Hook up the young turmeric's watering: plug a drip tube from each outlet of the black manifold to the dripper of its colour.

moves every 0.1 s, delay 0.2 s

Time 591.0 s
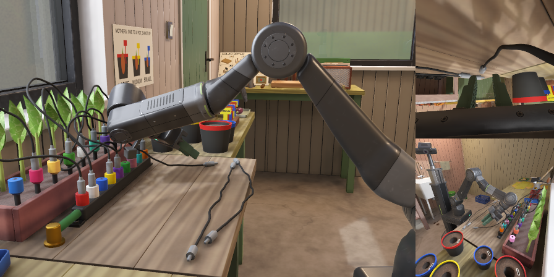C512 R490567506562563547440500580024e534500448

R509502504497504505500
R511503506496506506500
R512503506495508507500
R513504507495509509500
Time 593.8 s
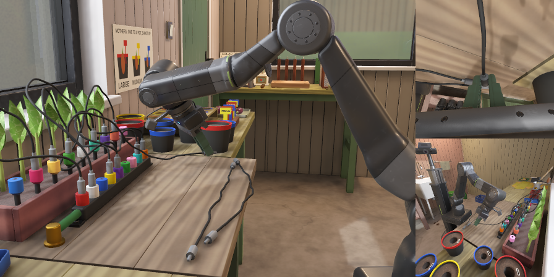C512 R498563510536591518464496593011e551487454

R479486479495507527500
R478489479495507527500
R477490478494506527500
R476491478494506527500
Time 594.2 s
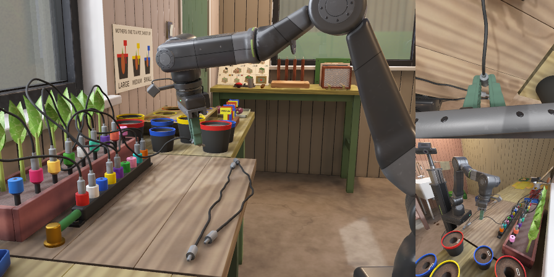C512 R490558503504599511475491596011e564479449

R476490479495506528500
R476490478495506528500
R476490478495506527500
R476490478495506527500
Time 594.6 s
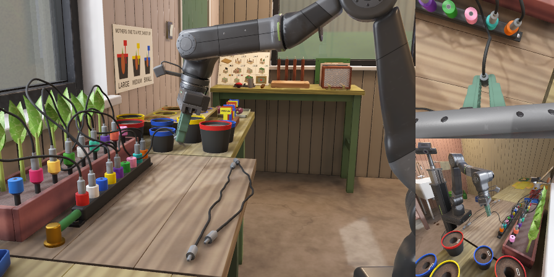C512 R477554492459591504490491599011e576474444

R475491478495506527500
R473492478495506527500
R470497478495505524500
R468504480496504519500
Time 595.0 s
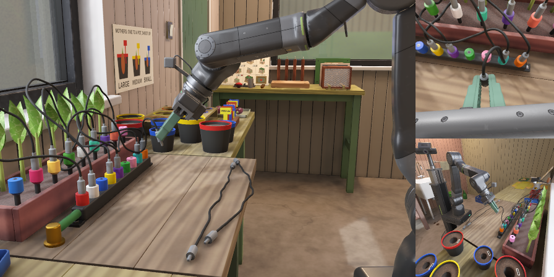C512 R465550483427568503502497600011e583471440

R472512486498502511500
R479514493
R489509497
hold
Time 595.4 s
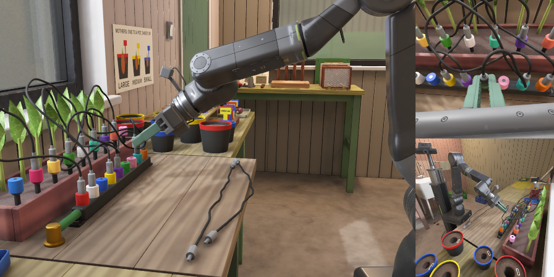C512 R455554478419558504505500600011e576473441

hold
hold
hold
hold
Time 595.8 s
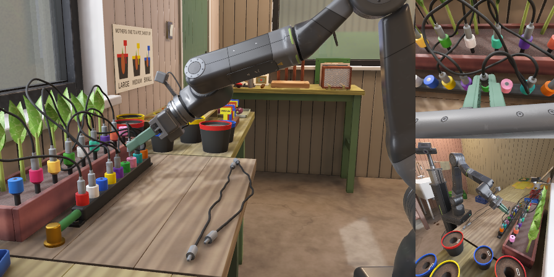C512 R454555478419558504505500600011e575474441

hold
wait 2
R495503500
R489506500501500499500
R491507500
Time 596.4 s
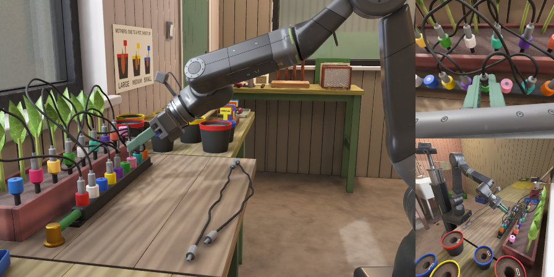C512 R452556478419558504505500600011e574474441

R497505500
R500505500
R500506500
R500509499499500499500
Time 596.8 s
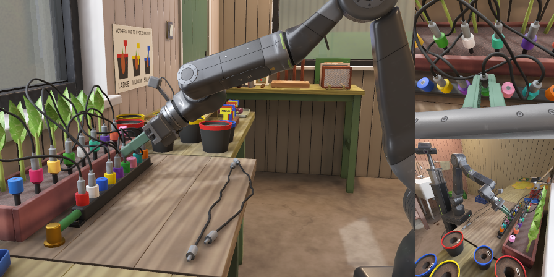C512 R451559478419559504505499600011e570475442

R501513500499500498500
R500516500
R500518500500500497500
R500516500
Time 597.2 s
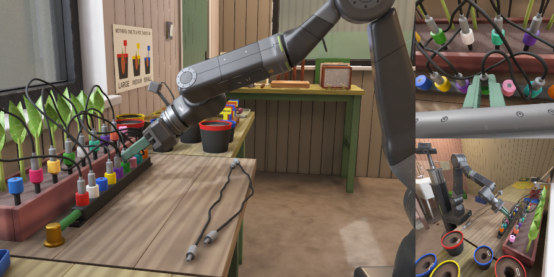C512 R451562478419559504505500600011e568476442

hold
R500507500499500497500
R501499499500500499500
R501497499
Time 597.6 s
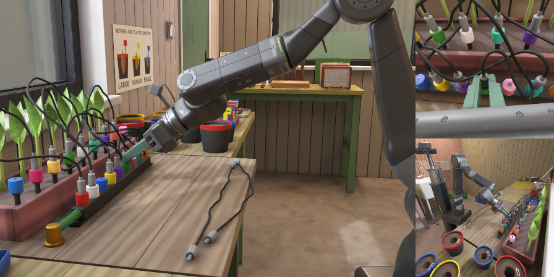C512 R451562478419558504505500600011e569476442

hold
hold
R500501500
R500505500500500499513
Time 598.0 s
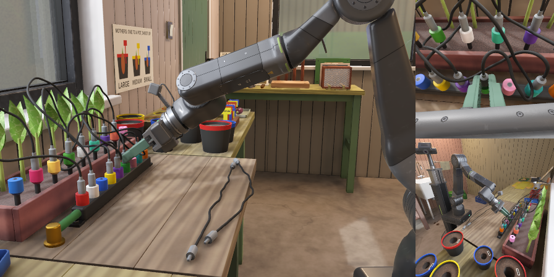C512 R451562478419559504505500600011e569476442

hold
hold
R500505500
R502499499
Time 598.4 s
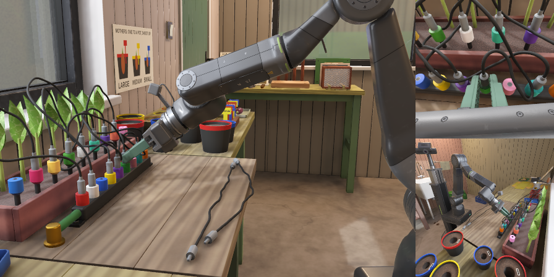C512 R451563479420559504505500600024e568476442

R511488499500500501500
R522477499501499501500
R534476501504497496500
R540481504508494490500
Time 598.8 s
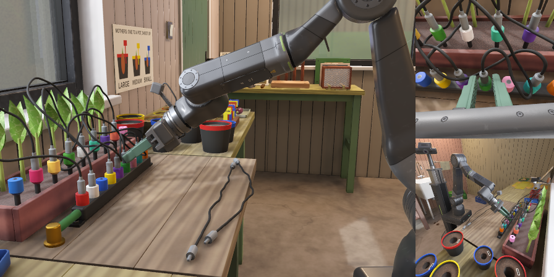C512 R455559478419559504504499600024e574474441

R537489506512490484500
R531496507516488479500
R527501508517488477500
R526502509517488478500
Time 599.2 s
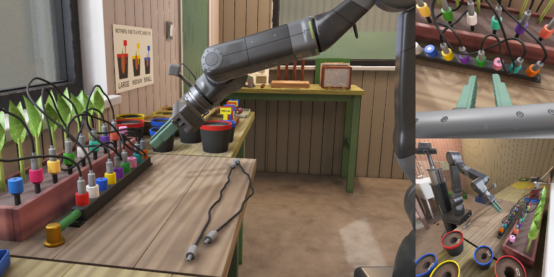C512 R472553481437577506486480597024e585470438

R525502510517488478500
R525502509517488478500
R525503509517487478500
R525503509516487478500
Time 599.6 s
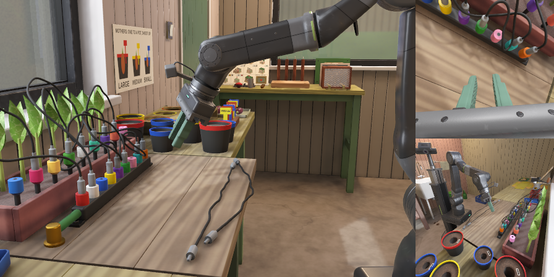C512 R483554485463591519459466585024e584470438

R524502509516488478500
R524502508517488478500
R524502508517488478500
R524502507517488478500
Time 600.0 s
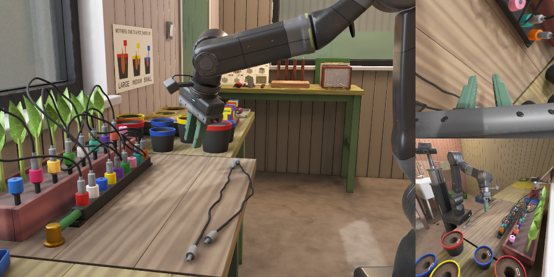C512 R492555489486593534436465568024e582471437

R524503507517488478500
R524503508517488478500
R523503508516488478500
R522505507516488479500
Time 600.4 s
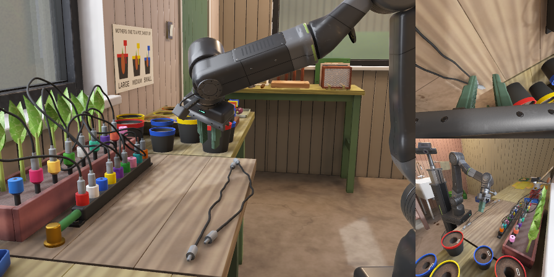C512 R503557492507582557415476546024e579472435

R521511509516488480500
R519516510514489481500
R513522509509493488500
R507524508505497495500
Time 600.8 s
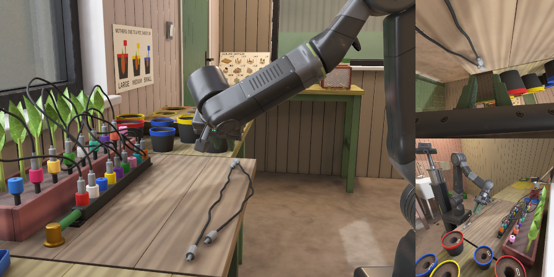C512 R512562496518561577403498525024e574473434

R504515505
R502505501500500499500
hold
hold
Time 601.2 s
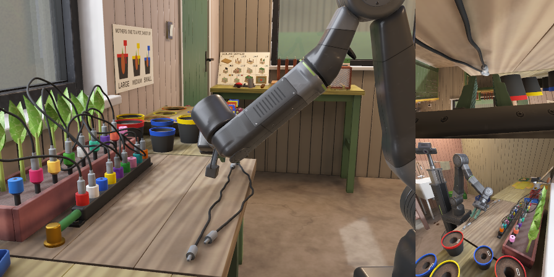C512 R513568498519558579403500523024e569475436

R502501507500499501496
R503503516500498501500
R504505521500497501500
R504507520500496500500
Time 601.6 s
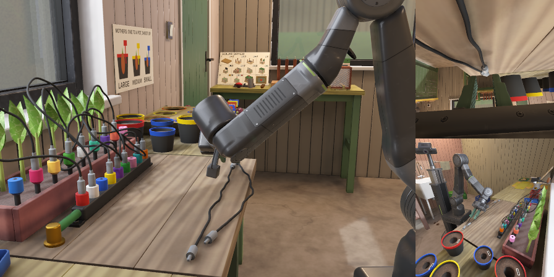C512 R514569502518559579402500522020e570475437

R504509515500497500500
R503510510
R501509505
R500507501
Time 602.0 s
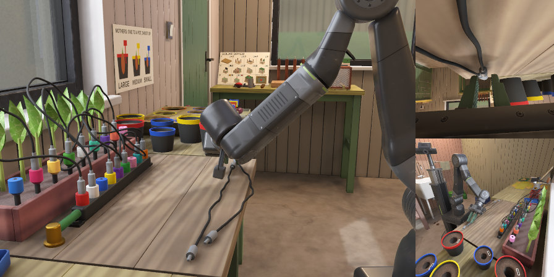C512 R515573509515559580402500518020e569476440

R500504499
hold
hold
R501499500500500500480
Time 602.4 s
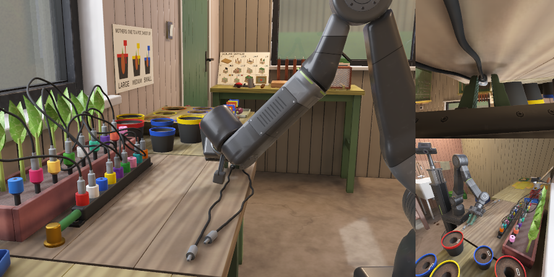C512 R515575509515559580402500518020e567477441

hold
hold
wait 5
R501488499499501501500
R500476499498502503500
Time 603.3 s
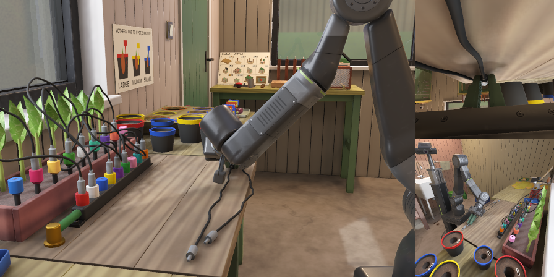C512 R515575509515559580402500518011e567476441

R496470498494507509500
R492471496491512514500
R487476494489515517500
R482483492487516518500
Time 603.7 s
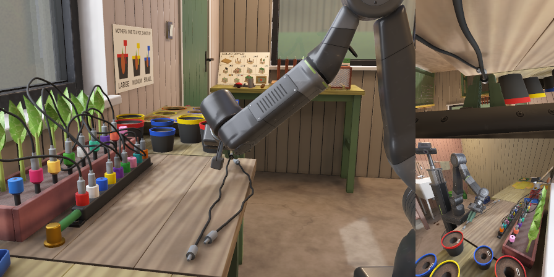C512 R514565509515565575404492526011e575473439

R478488491487516519500
R477491490487516519500
R477493490487516519500
R477493490487516519500
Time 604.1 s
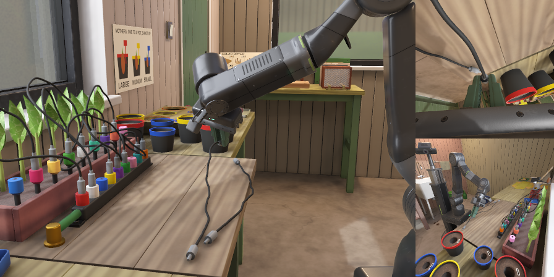C512 R505558505510581558418474551011e576473439

R477493490486516519500
R476493489486516519500
R475493489487516519500
R476493489487516520500
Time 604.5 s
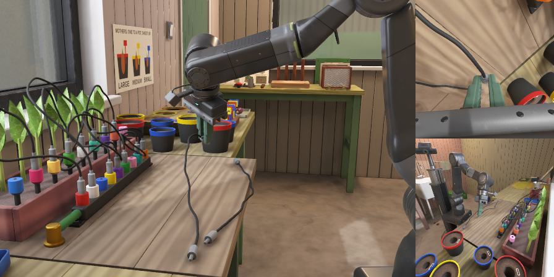C512 R495555501497592539443467575011e576473441

R476493489487516520500
R476492488487516519500
R475492488487516519500
R475492488487516519500
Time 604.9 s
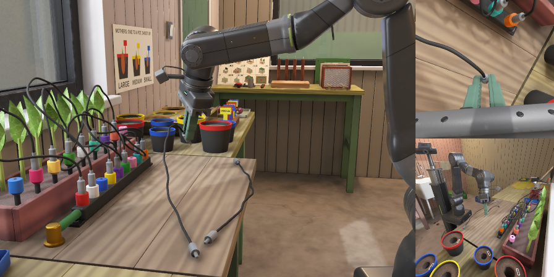C512 R483553496476594523473471592011e576473441

R475493488487516519500
R473494488487516519500
R469498489488514518500
R466504490490512515500
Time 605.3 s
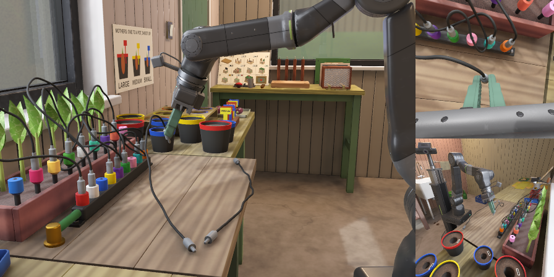C512 R472550491455588514504486599011e577473441

R470511493495507508500
R478515496499502503500
R489510499500500501500
hold
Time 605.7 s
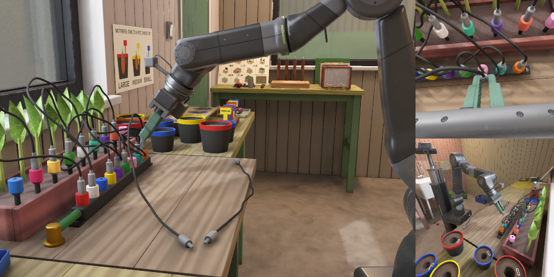C512 R457554488442581512520500598011e570475442

hold
hold
hold
hold
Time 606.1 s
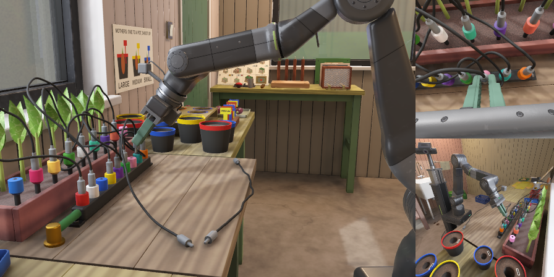C512 R456555488442580512520500598011e569476442

R501499499
R498501500
R492504501
R491506501
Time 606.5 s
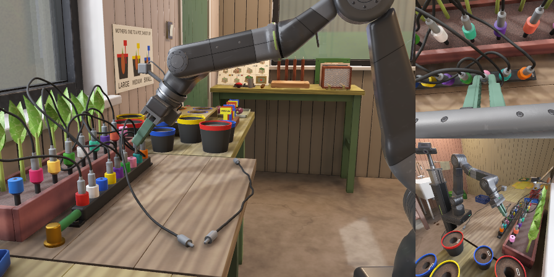C512 R456555488442580512519500598011e568476442

R495505500
R499505500500500500500
R500506500
R501508500500500499500
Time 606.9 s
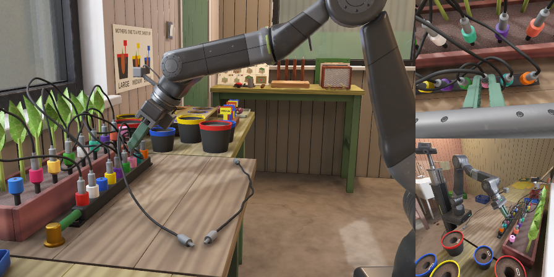C512 R453558488442581511519500598011e565478443

R501511499500500498500
R500515499499500498500
R500517499499500498500
R500519500499500497500
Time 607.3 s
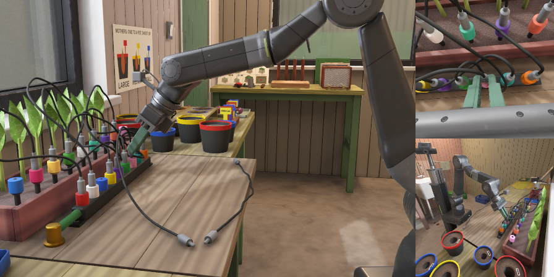C512 R453560488443581512519500598011e564478443

R499519500
R500512499499500497500
R500502499500500499500
R500497499500500500500
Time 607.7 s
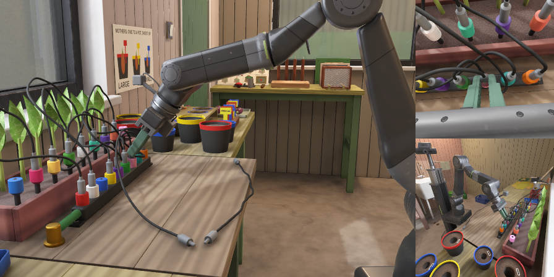C512 R453562488442581512519500598011e563478444

R500496499
R500496499500500501500
hold
hold
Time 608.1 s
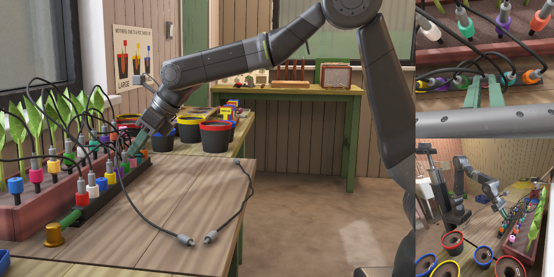C512 R453561488442581512520500598011e564478443

R500500499500500500500
R500504499500500500513
R500505499
hold
R500505499499500499500
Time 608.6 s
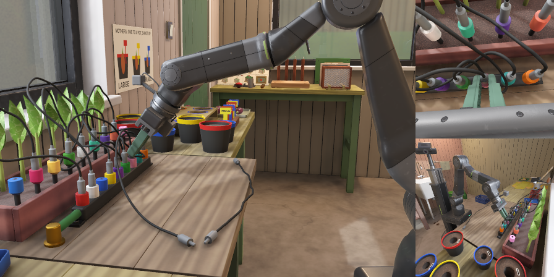C512 R453561488442581512520499598011e564478443

hold
hold
R502499500
R508489499500500501500
R515477496
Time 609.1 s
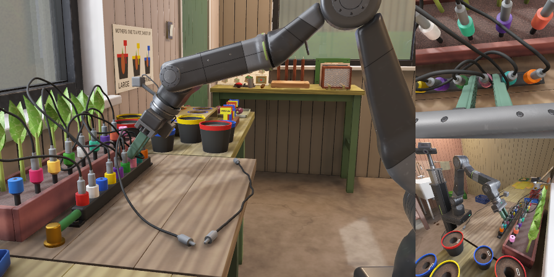C512 R453562488443581512520500598024e563478444

R524467492
R529468485499501498500
R528479470496503491500
R523492456492506484500
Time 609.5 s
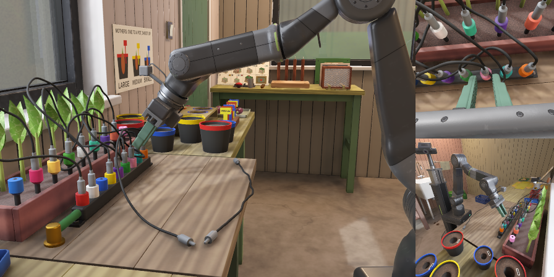C512 R461552486442581512520500598024e575473440

R517501449490508479500
R514506448489509477500
R512508448488509476500
R511508448488509476500
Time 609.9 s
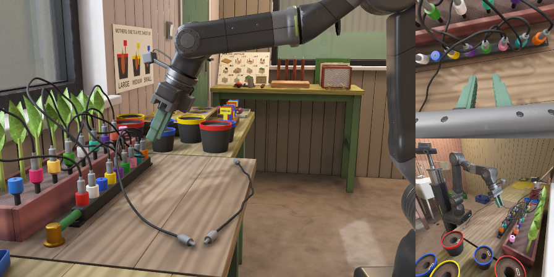C512 R470550464469595504532506595024e575473435

R511508448488509476500
R512508447488509476500
R511508448488509476500
R511509448488509476500
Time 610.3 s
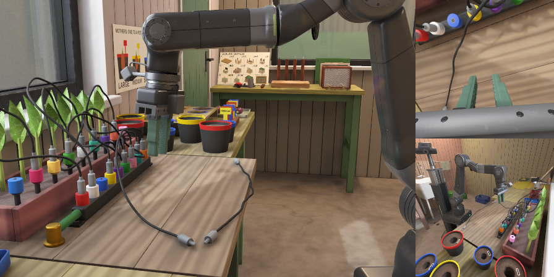C512 R475553444499600491546509589024e563478431

R511509448488509477500
R511510449489509477500
R511516455490508480500
R510523463492506485500
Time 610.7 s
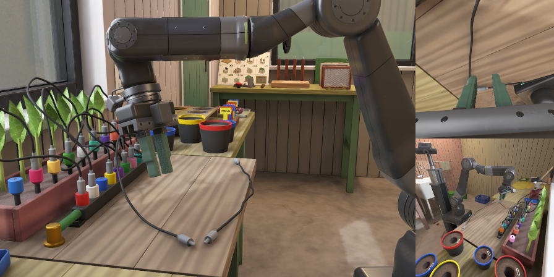C512 R480557419534589470561503579024e551485427

R509525476495503492500
R507523488498501497500
R504513496
R502504499
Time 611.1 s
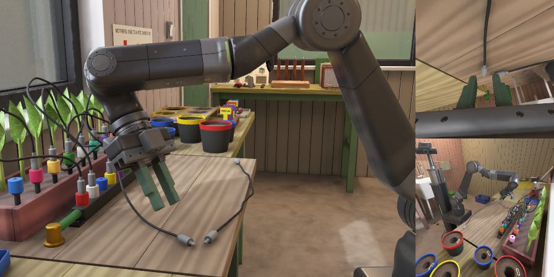C512 R483566408544581462565500576024e546489424

hold
hold
hold
hold
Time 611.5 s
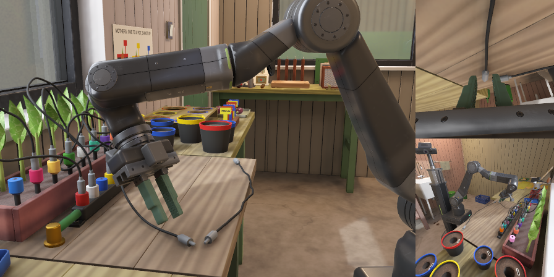C512 R484569407544581462566500575024e546489424

R504501498498502498500
R508503495496504496500
R509503493495506495500
R509503492495507495500
R510504493495507495500
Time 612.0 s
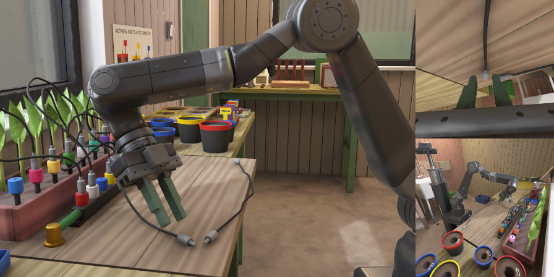C512 R486570405546576454571500571024e546489425

R509504493495506495500
R507507495
R505510497499501499500
R503508498
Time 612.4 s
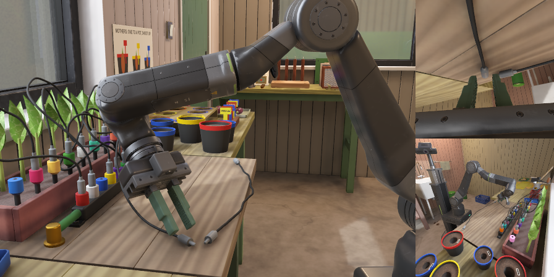C512 R489572403547571447575500566024e546488426

R501506499
hold
hold
R501499500500500500476
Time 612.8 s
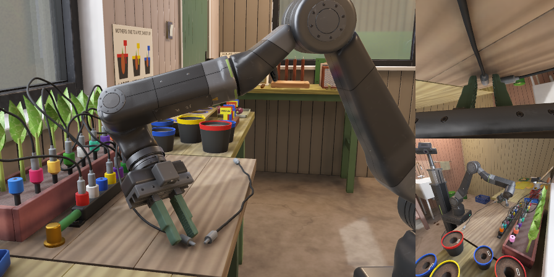C512 R490575402547570447576500566024e545489426

hold
hold
hold
hold
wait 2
